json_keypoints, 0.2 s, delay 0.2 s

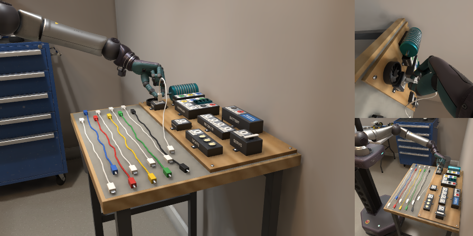R 633 199 879, 2 -73 -69, 99 -5 9, 2, tips 14 34 124, 16 57 126, 7 45 62, -10 43 56, -22 42 51. Base. Camera 265 -842 1190, 36 87 -34, 92 -39 -2
{"arm": {"points": [630.4, 286.5, 961.5, 622.5, 200.0, 877.9, 644.0, 198.9, 879.9], "thumb": [14.1, 34.3, 124.5], "index": [15.8, 56.9, 126.2], "middle": [6.6, 44.8, 62.4], "ring": [-10.2, 43.3, 55.9], "little": [-21.9, 41.6, 50.7]}, "base": [0.0, 0.0, 0.000]}

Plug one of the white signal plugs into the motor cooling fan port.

{"arm": {"points": [631.1, 284.0, 954.6, 622.2, 198.7, 870.1, 642.0, 196.9, 872.2], "thumb": [20.7, 57.4, 115.4], "index": [20.9, 31.9, 115.2], "middle": [6.5, 44.9, 63.2], "ring": [-10.6, 43.8, 55.2], "little": [-21.5, 41.6, 50.7]}}
